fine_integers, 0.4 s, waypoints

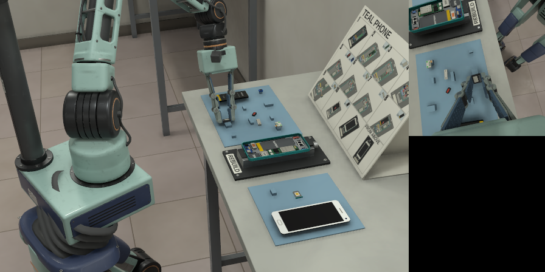R 439 61 25, -13 -34 -93, -93 37 0, 23. Base. Camera -418 -1050 862, 48 69 -54, 80 -60 -5
43860,6069,2493,15857,-23301,2993,2327,0,0,0

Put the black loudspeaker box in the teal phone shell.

42111,1030,6579,16258,-24193,2280,1961,18,-6,0
